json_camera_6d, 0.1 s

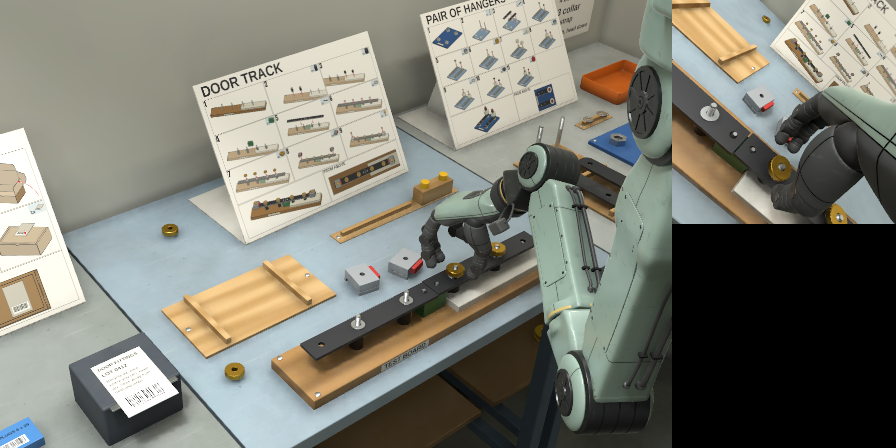R 195 69 1448, -4 82 57, -74 -41 54, 49, tips 9 25 147, 31 93 150, 8 93 150, -13 48 79. Base. Camera 1812, 4 -82 -57
{"arm": {"position": [0.195, 0.069, 1.448], "rotation": [-0.675, 0.402, -0.619, -0.737, -0.409, 0.539], "gripper": 0.049, "thumb": [0.009, 0.025, 0.147], "index": [0.031, 0.093, 0.150], "middle": [0.008, 0.093, 0.150], "ring": [-0.013, 0.048, 0.079]}, "base": [0.000, 0.000, 0.000]}

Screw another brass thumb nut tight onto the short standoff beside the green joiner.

{"arm": {"position": [0.199, 0.070, 1.448], "rotation": [-0.665, 0.406, -0.627, -0.746, -0.401, 0.532], "gripper": 0.053, "thumb": [0.009, 0.020, 0.148], "index": [0.031, 0.093, 0.150], "middle": [0.008, 0.093, 0.150], "ring": [-0.013, 0.049, 0.079]}, "base": [0.000, 0.000, -0.001]}
